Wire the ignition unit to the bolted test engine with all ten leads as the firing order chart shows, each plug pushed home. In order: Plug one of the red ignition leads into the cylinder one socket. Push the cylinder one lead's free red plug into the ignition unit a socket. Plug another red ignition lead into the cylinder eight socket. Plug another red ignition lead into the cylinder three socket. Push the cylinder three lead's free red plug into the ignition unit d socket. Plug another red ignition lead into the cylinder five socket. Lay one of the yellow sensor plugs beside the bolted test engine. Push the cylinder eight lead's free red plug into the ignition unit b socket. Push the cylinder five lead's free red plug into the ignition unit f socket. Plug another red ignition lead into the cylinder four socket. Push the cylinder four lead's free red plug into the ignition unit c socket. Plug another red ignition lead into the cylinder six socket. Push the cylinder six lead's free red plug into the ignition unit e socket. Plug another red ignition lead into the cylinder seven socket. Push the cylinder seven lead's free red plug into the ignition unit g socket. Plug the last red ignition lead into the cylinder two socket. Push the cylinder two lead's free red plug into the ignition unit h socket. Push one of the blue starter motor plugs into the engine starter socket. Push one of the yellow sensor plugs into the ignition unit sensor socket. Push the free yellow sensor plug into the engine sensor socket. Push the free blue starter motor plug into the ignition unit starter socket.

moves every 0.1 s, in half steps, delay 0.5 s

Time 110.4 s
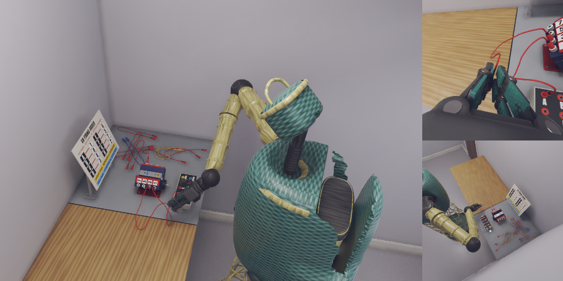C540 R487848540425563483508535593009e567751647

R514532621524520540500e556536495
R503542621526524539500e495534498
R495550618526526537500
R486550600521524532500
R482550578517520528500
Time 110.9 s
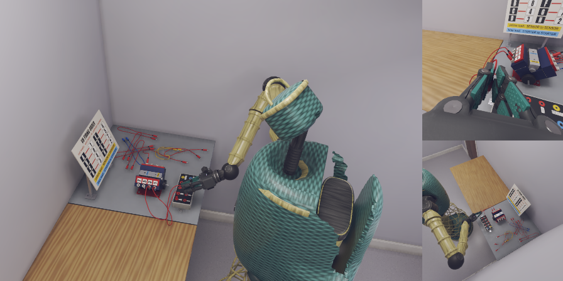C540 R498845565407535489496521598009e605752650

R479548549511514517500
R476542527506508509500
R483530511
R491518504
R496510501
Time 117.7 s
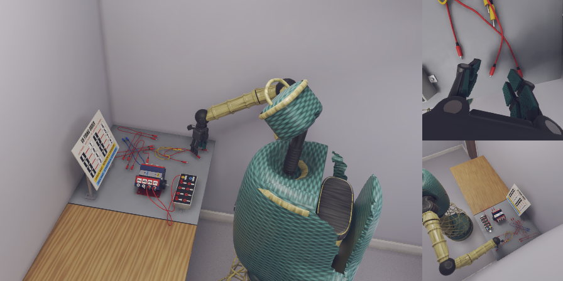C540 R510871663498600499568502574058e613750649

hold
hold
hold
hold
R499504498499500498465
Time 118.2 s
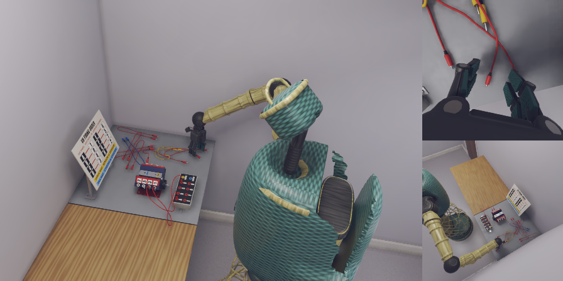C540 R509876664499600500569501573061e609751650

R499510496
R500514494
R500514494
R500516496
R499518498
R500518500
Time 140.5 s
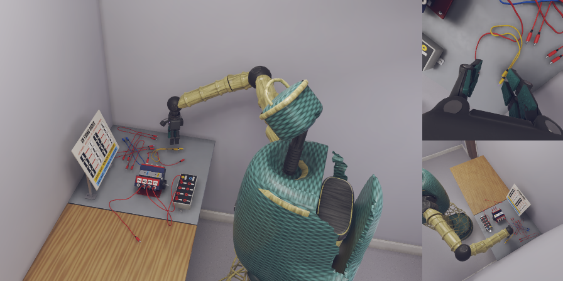C540 R476856664500600495483505599057e579737649

R501528504503504501503
R501512497
hold
hold
hold
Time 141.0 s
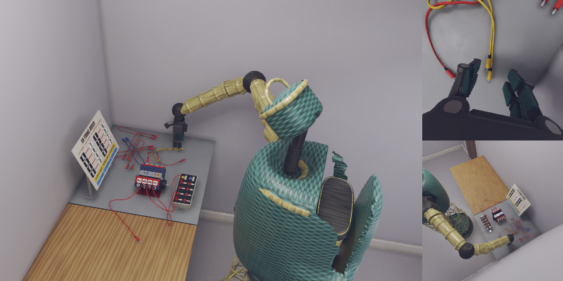C540 R481874677501600500513500599057e573744648

hold
hold
R507502495501496519478
R512504493502490538460
R522506491503488546460
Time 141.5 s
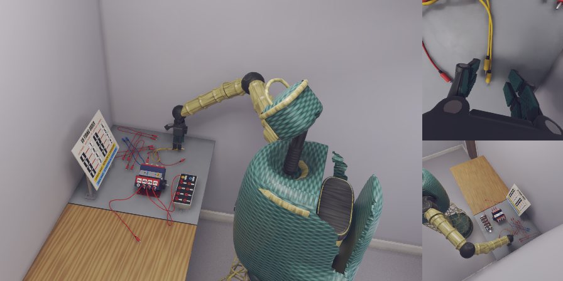C540 R481876677500600500514500599060e572744648

R518506491503488546500
R510512494504492531500
R502516495
R498514494
R500508494500500500484
hold
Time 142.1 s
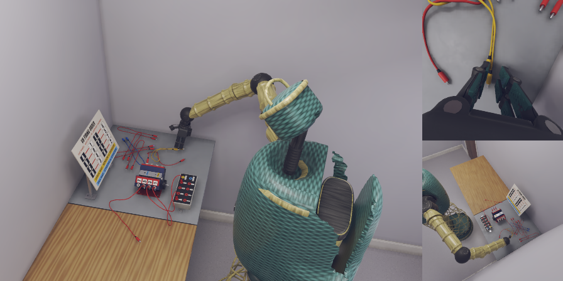C540 R484877675475597501507500600016e592747650

R500500494
hold
hold
hold
hold
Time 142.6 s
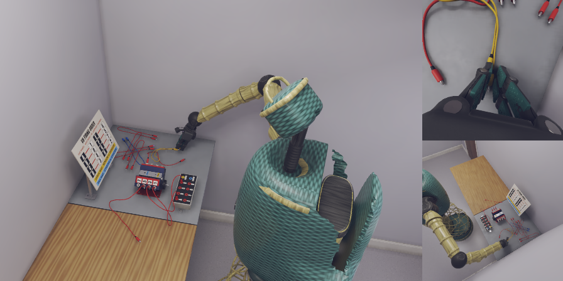C540 R485880676466594502504500600010e594748650

hold
hold
hold
hold
R501502502
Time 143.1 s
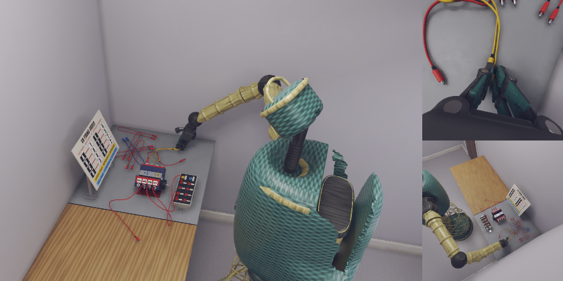C540 R484880675466594502504500600010e594748650

R501504504
hold
hold
hold
R512502504500496500500
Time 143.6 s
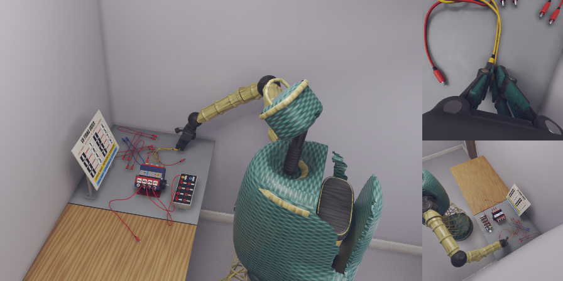C540 R484880675466594502504500600010e593749650

R524500507500490500500
R537498513502482499500
R541498516502478499500
R531498513500482500500
R517500506500490500510
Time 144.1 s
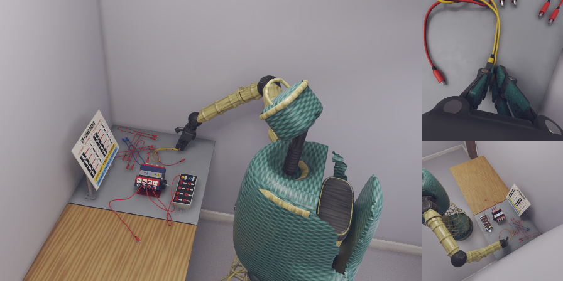C540 R484880675466594501504500600010e594749650

R507500502500496500507
hold
hold
R500498494502500499506
R500488494501500497500
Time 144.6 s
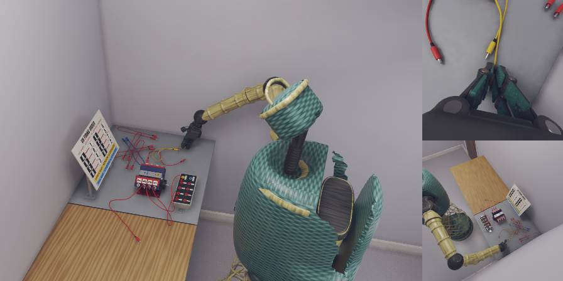C540 R493880679466594496489500599010e602750650

R498478494500500494529
R487476494501500476500
R483484494505500459525
R476492494508500454500e398484497
R482498492505500459500e405498495
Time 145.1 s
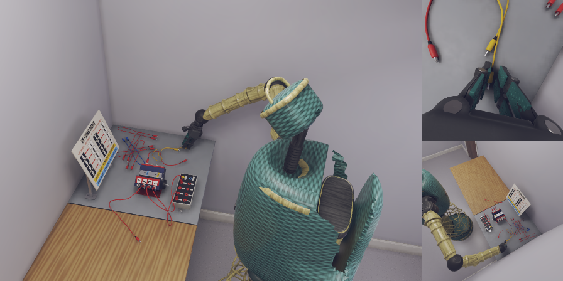C540 R494880679466594496488500599022e603750650

R488496492503500475500e438502495
Re475504497
hold
R499502496
R497504499500498500483
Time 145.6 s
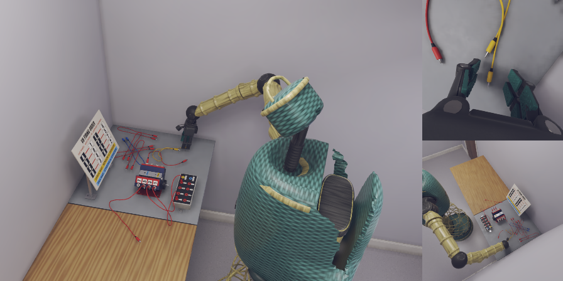C540 R491877679493600499488500599060e585745650

R499508498500486500500
R502512499500474500468
R502514499500468500500
R500514500500468500500
R499508498501480502500
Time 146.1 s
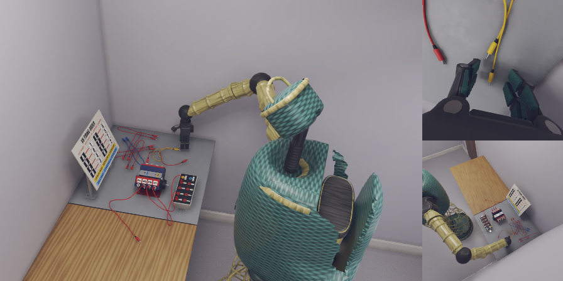C540 R489876678500600500488500599060e582745650

hold
hold
R498494494502500499500
R498496494
hold
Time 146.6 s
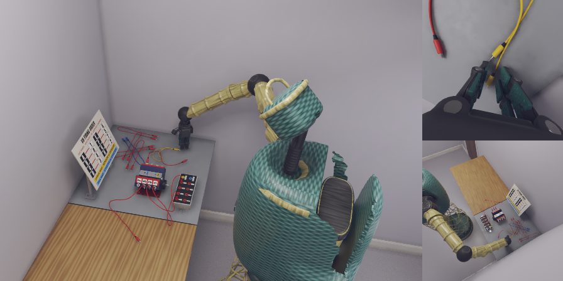C540 R489879678500600500465500594026e581747650

hold
hold
R501498497
R501498497
hold
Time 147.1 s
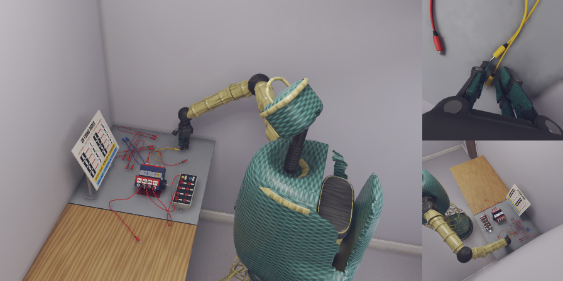C540 R489879677500600501464499593026e581747650

hold
hold
hold
R499498498
R499498498
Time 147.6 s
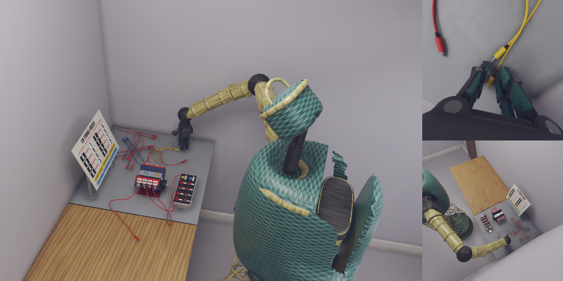C540 R489878676500600501464499593026e581747650

R499500498498500501500
R500502500
R502508499
R501516497
R501518497
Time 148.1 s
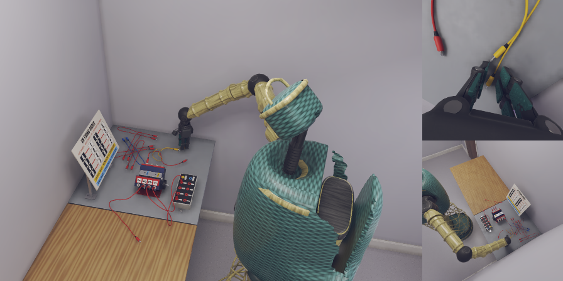C540 R489879677500600501464499593026e581747650

R500516500
hold
R500506500500500500490
R500506500500500500490
R500506500500500500490
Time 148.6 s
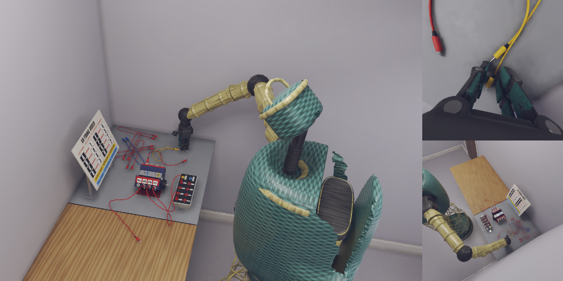C540 R489881677500600500464500593026e580748649

R501506497500500500483
hold
R501504497
hold
hold
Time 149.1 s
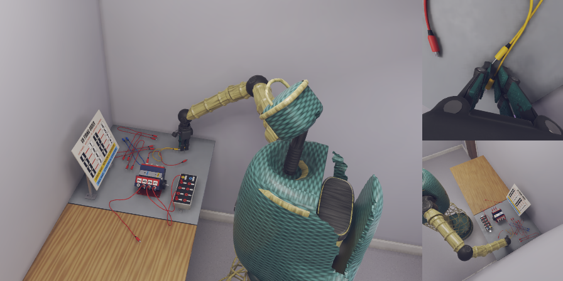C540 R489882677500600500464500593015e579749649

hold
hold
hold
hold
R501496497
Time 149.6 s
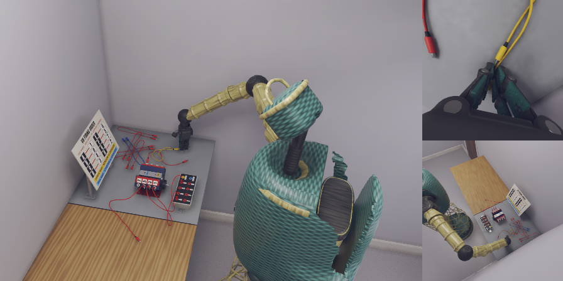C540 R489882677500600500464500593009e579749649

R499484498
R491462495
R485440489
R471418481
R459402478
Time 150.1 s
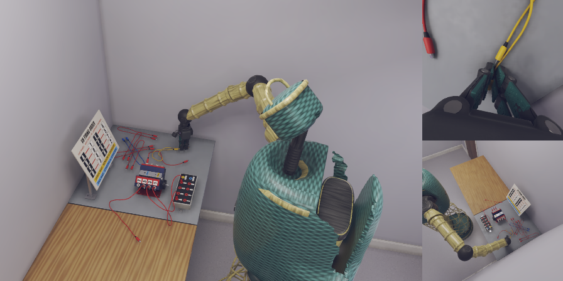C540 R489882677500600500464500593009e579749649

R452392472499502498500
R453388469499506498500
R470384473500512500500
R491382478500518500500
R516380487499526498500
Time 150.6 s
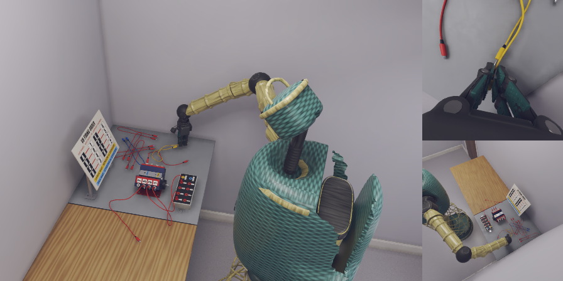C540 R485868675499600500464500593009e582742650

R534380493497530499500
R543382496497532499500
R547382499497530499500
R543380496499528498500
R542378492499526498500
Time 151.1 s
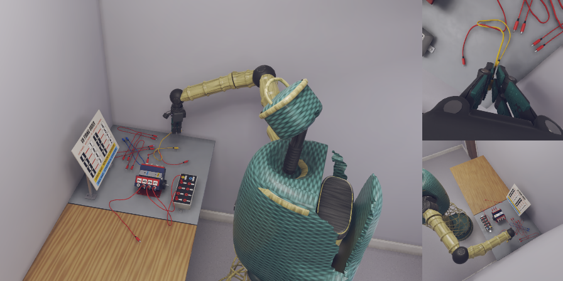C540 R478838669499600500474499597009e589732649

R544376491499522498500
R543378489499518496500
R537380490499512496500
R529382491499506498500e525502497
R520386492501504497500
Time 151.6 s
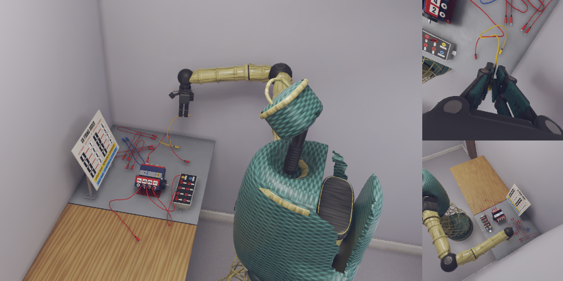C540 R489806668499600500502500600009e609729649

R515394494
R505406496
R500422496
R499444496
R497464499500500500500
